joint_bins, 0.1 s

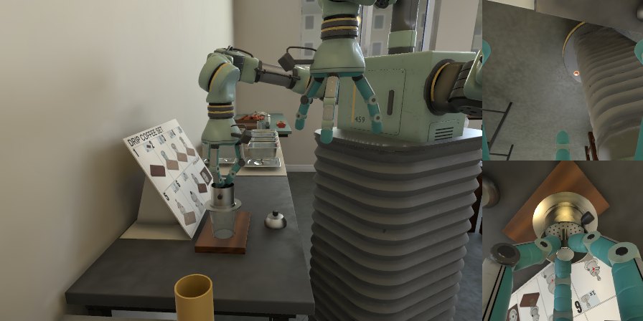R joints 104 20 -105 93 -106 96 -124, 513 -70 163, 0 0 -100, 96 -28 0, 12, tips 0 -11 146, 13 8 146, -13 8 146. L joints 115 39 -87 119 -105 119 -39, 385 158 305, 0 0 -100, 18 -98 0, 142, tips 0 82 147, 71 -41 147, -71 -41 147. Torso joints 345. Base. Camera 765 571 386, -41 -88 -25, -90 43 -2

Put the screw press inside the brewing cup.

127 127 130 128 124 132 170 0 128 128 128 128 128 128 128 128 128 128 128 128 128 128 128 128 255 128 128 128 128 128 128 128 128 128 128 128 128 128
